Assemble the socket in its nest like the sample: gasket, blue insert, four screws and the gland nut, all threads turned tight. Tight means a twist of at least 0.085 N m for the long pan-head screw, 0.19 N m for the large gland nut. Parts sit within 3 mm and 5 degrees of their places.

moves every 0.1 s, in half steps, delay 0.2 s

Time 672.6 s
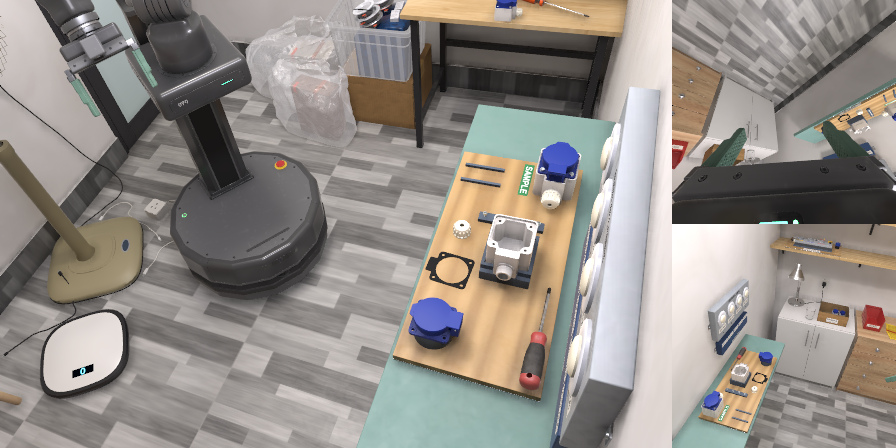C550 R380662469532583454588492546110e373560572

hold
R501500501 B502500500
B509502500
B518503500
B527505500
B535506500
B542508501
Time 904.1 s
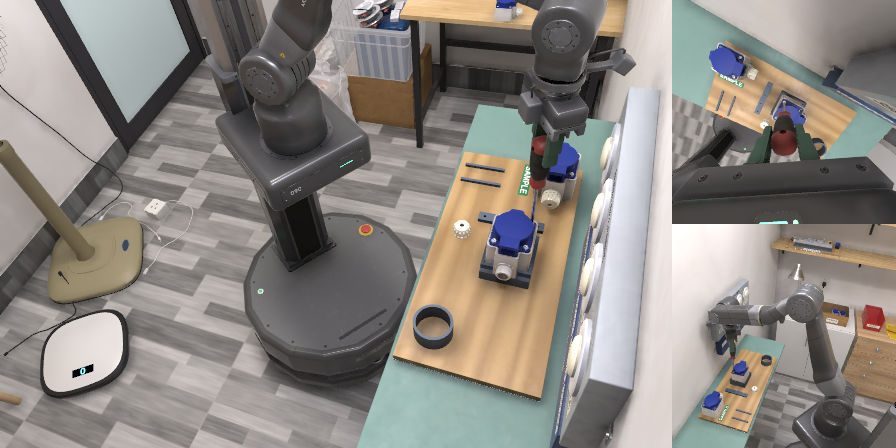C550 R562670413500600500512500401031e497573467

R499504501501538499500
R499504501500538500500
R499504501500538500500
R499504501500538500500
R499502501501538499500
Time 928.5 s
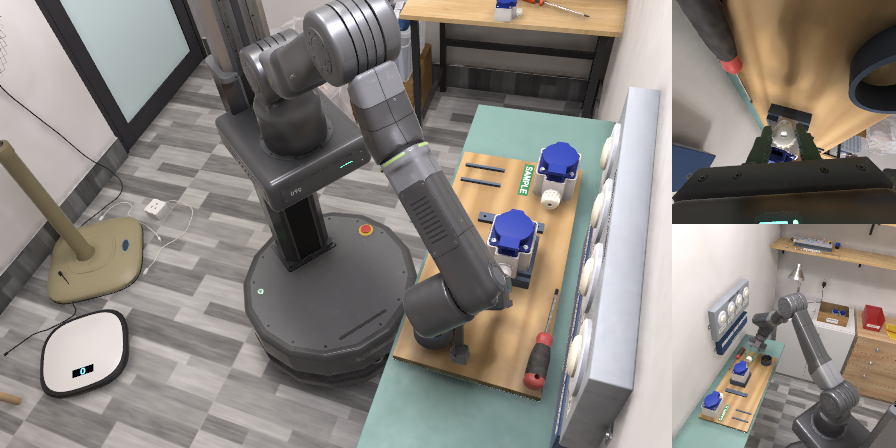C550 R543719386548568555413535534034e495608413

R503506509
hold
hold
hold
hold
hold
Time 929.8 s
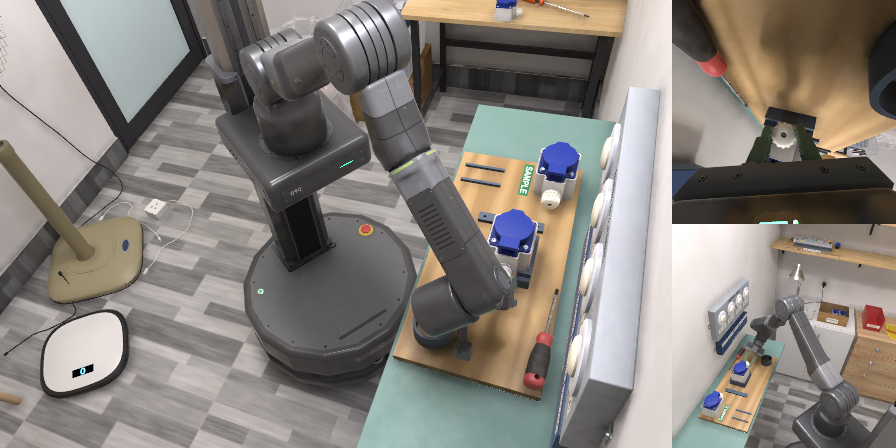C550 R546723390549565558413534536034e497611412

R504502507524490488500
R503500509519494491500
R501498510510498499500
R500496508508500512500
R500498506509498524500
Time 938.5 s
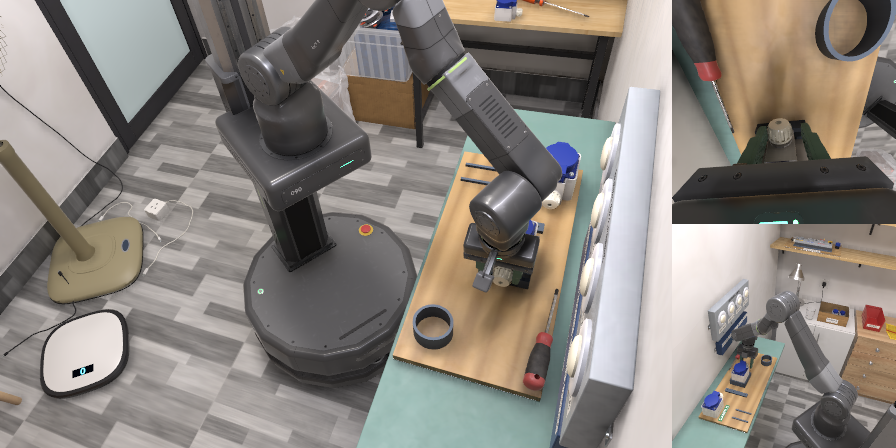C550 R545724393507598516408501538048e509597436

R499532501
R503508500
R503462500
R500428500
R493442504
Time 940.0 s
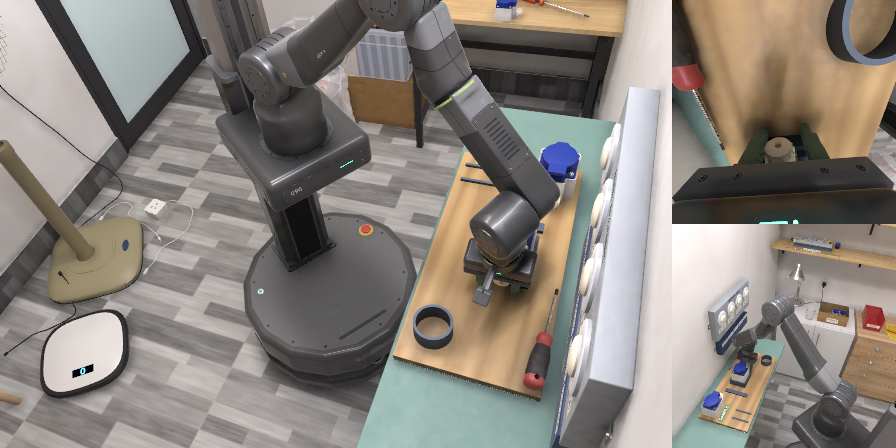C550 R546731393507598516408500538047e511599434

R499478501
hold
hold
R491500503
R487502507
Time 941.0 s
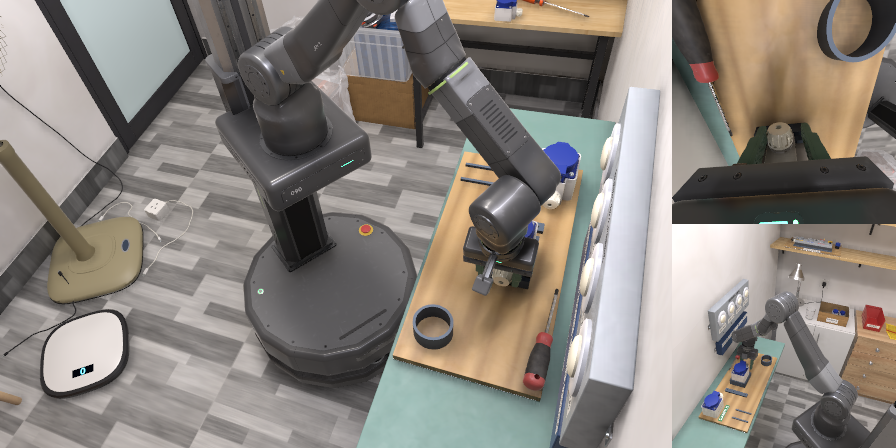C550 R545727393507599516408501538048e510598435

R503506500
R503462500
R500428500
R493442504
R488482505
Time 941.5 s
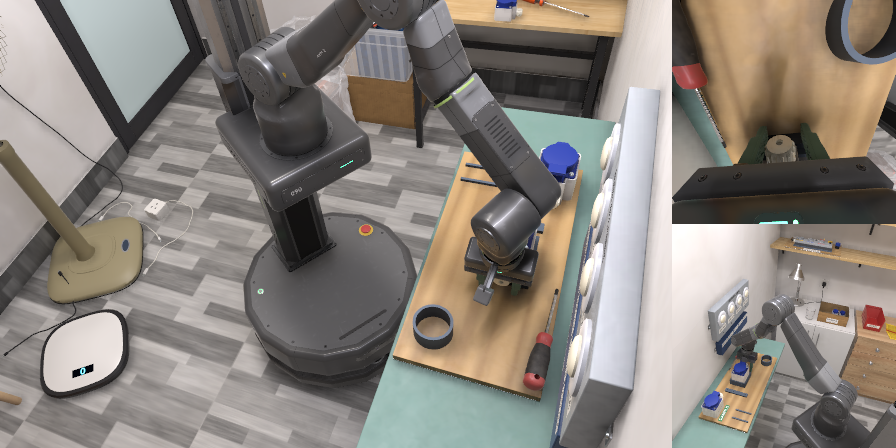C550 R546727393507598516408500538047e509596436

R491520503
R491542503
R493552504
R493552504
R499532501
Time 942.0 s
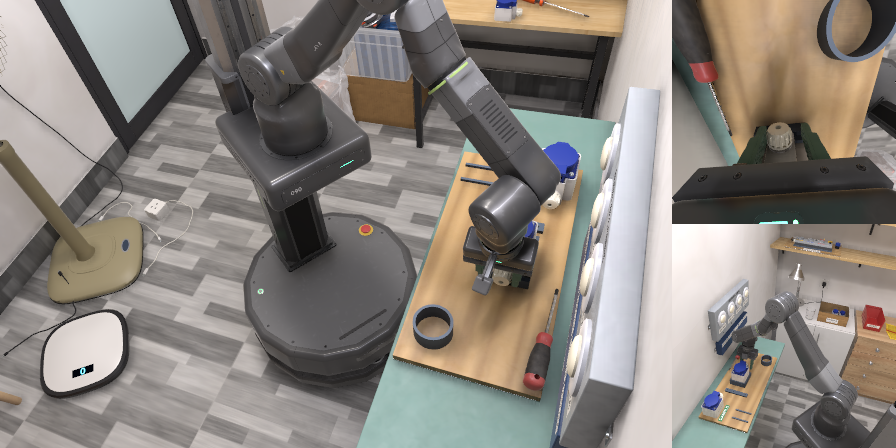C550 R545727393507598516408501538048e510598435

R501508499
R504460499
R500428500
R493442504
R488482505
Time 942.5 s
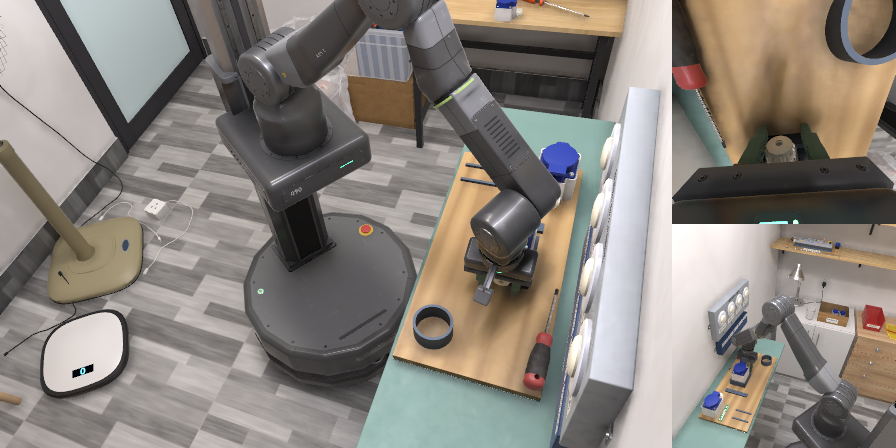C550 R546727393507598516408500538047e509596436

R491520503
R491542503
R493552504
R494550503
R497534503
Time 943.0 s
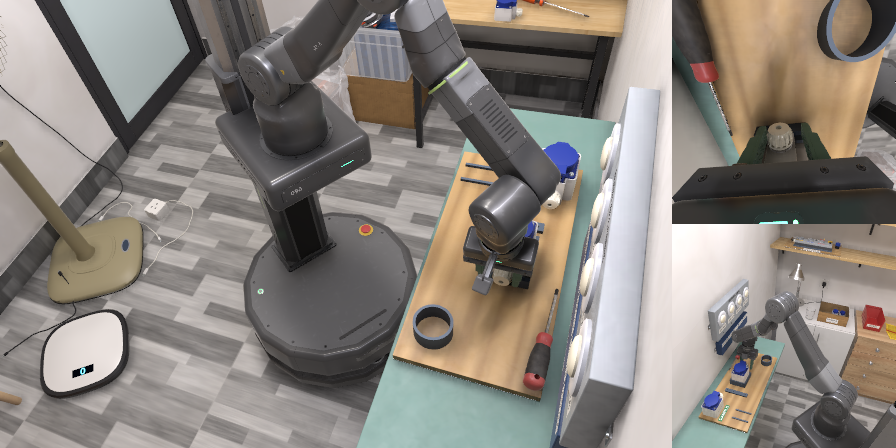C550 R545727393507598516408501538048e510598435

R503506500
R503462500
R500428500
R494442503
R488482505
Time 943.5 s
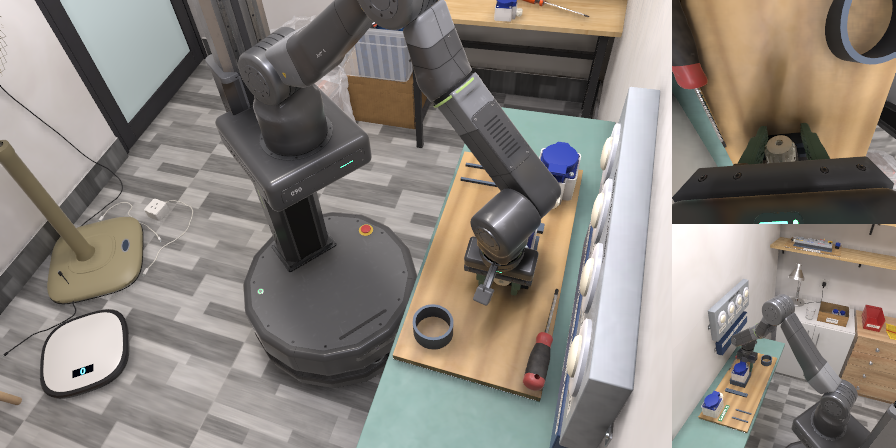C550 R546727393507598516408500538047e509596436

R491520503
R491542503
R491554503
R494550503
R499532501
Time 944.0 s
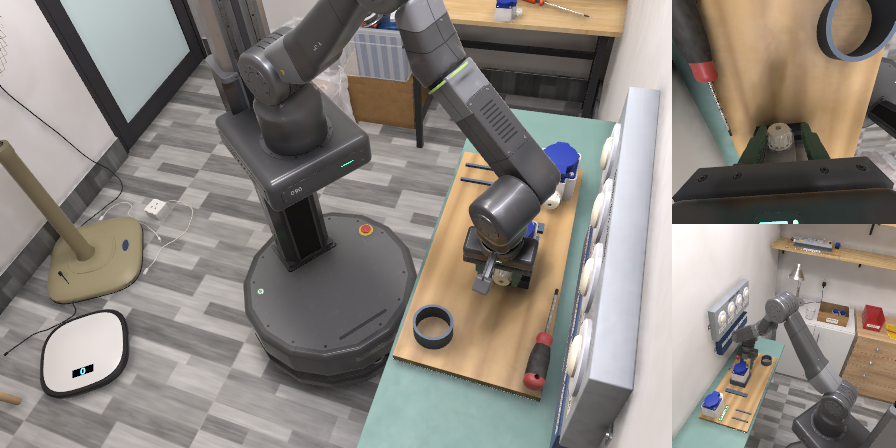C550 R545727393507598516408501538048e510598435

R503508500
R503462500
R500428500
R493442504
R488482505
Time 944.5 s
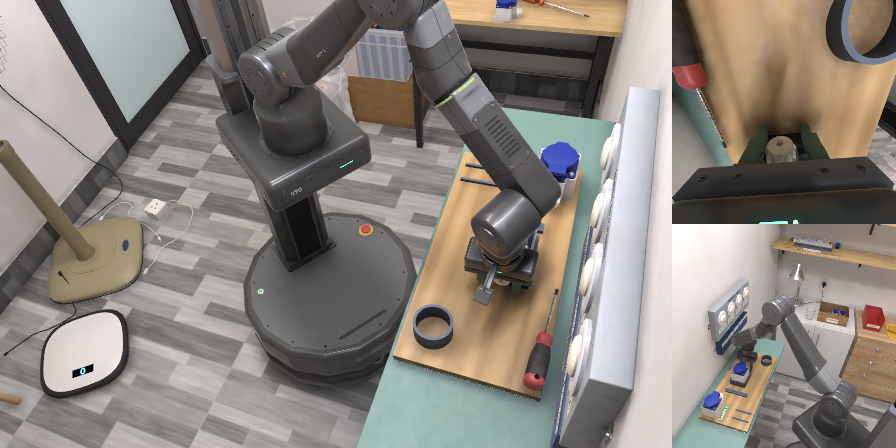C550 R546727393507598516408500538047e509596436

R491520503
R491542503
R493552504
R493552504
R499532501
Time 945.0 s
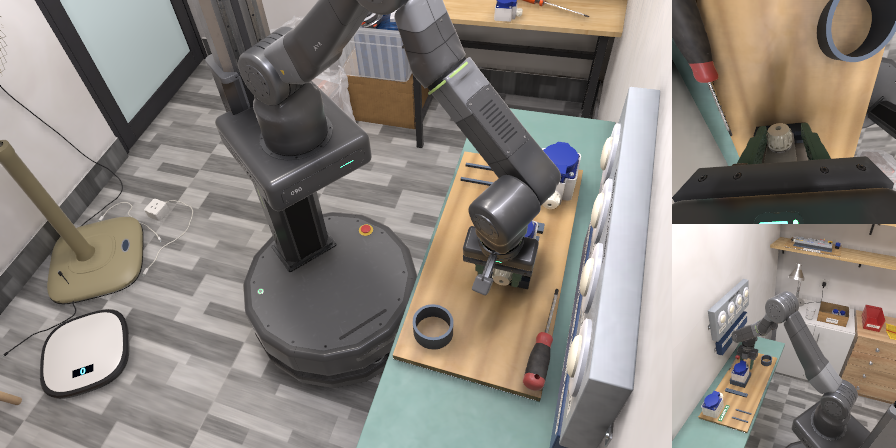C550 R545727393507598516408501538048e510598435

R504508499
R504462499
R501428499
R497442500
R496478501
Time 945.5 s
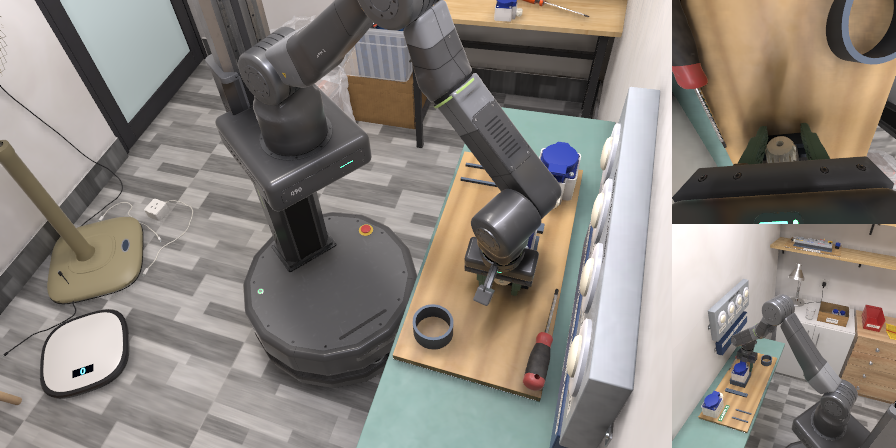C550 R546727393507598516408500538047e509596436

hold
R500500500
R499500501
R493500504
R488502505
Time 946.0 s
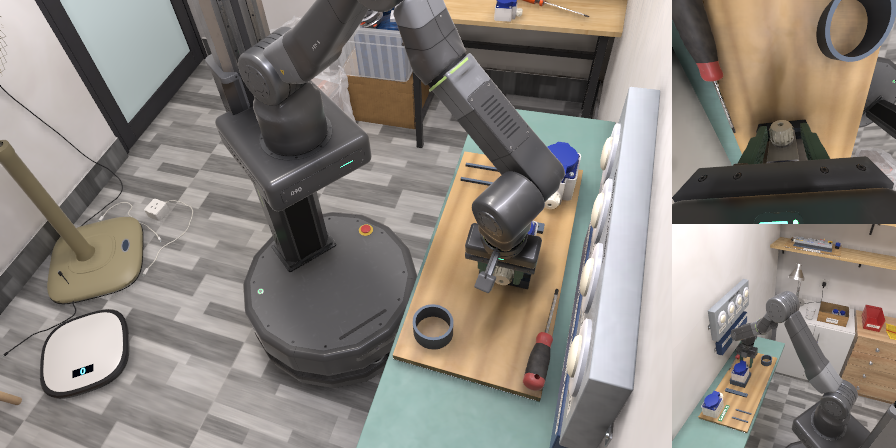C550 R546722393507598516408500538047e509595437

R491518505
R493540504
R493552504
R494550503
R497532503
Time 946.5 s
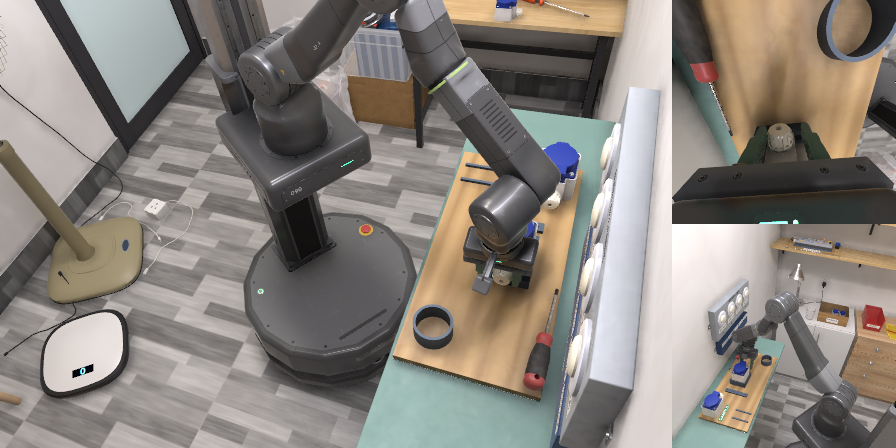C550 R545727393507598516408501538048e510598435

R503506500
R503460500
R500426500
R494442503
R488482505
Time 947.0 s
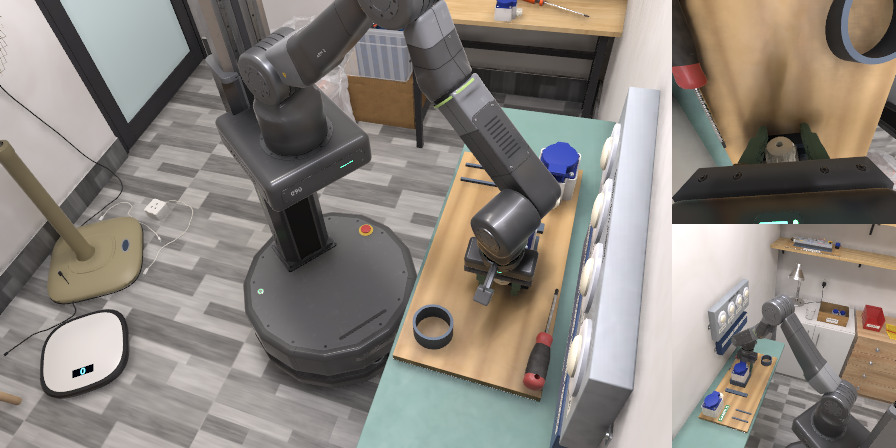C550 R546727393507598516408500538047e509596436

R490520504
R491542503
R494552503
R493552504
R499532501
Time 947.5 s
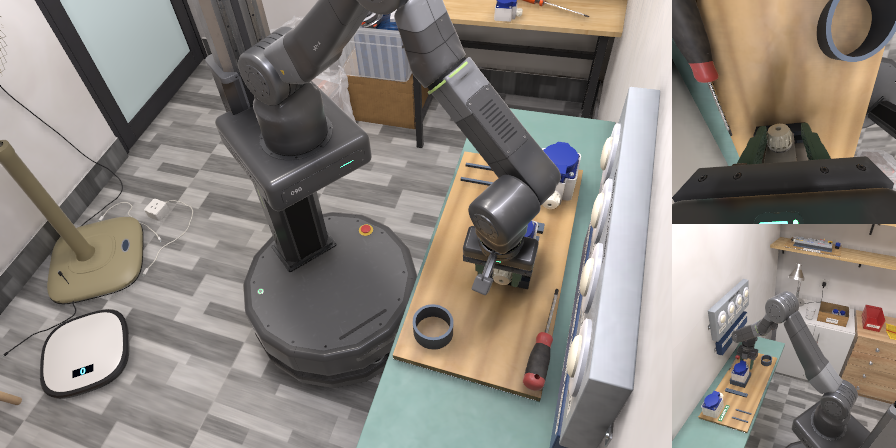C550 R545727393507598516408501538048e510598435

R503508500
R504462499
R500426500
R491440503
R488482505
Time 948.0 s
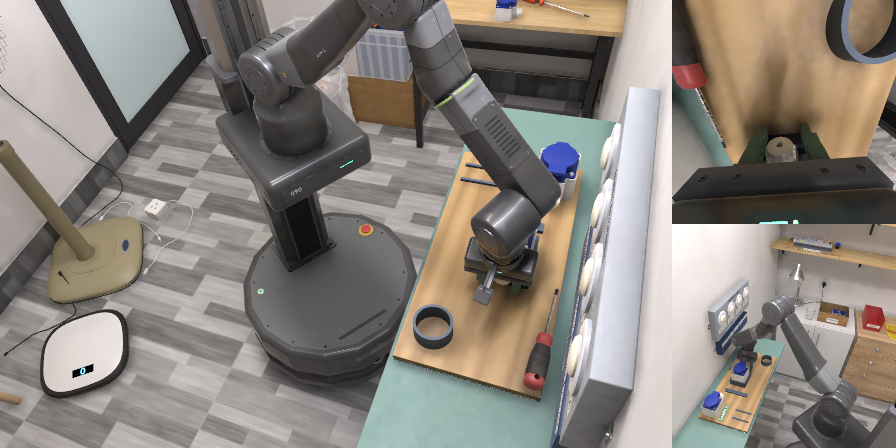C550 R546727393507598516408500538047e509596436

R491522503
R493542504
R493554504
R493554504
R497536503
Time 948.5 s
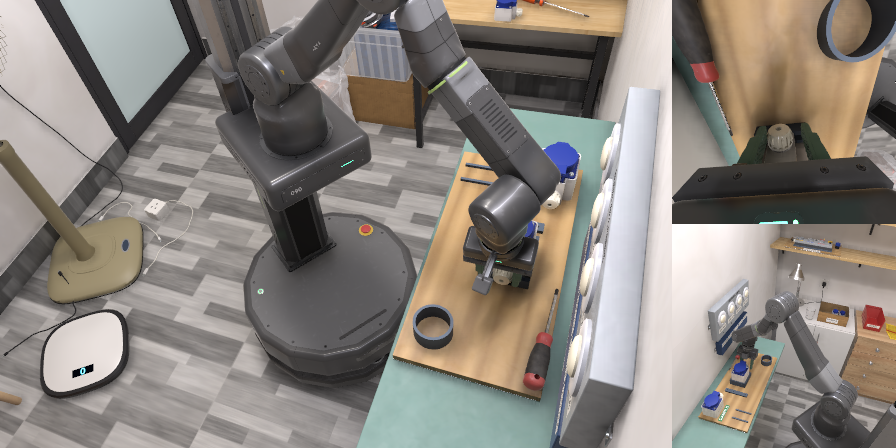C550 R545726393508599515408501538048e510598435

R501510501
R503464500
R500428500
R493442504
R488482505
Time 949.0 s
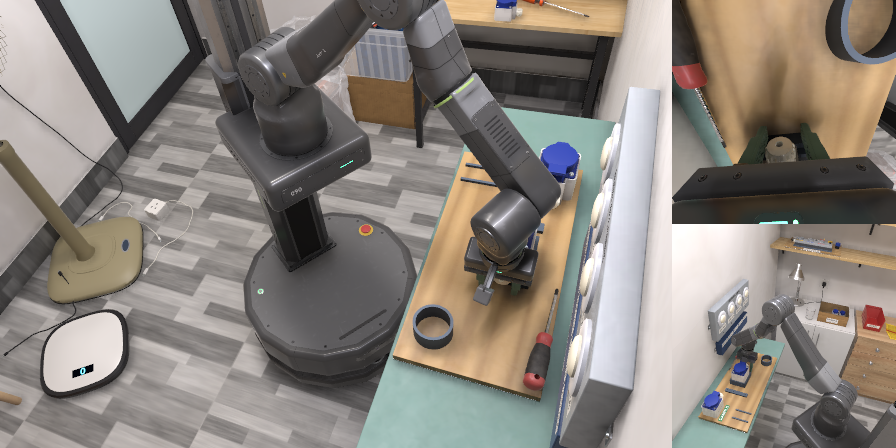C550 R546727393507598516408500538047e509596436

R491520503
R491542503
R490554504
R493554504
R497538503
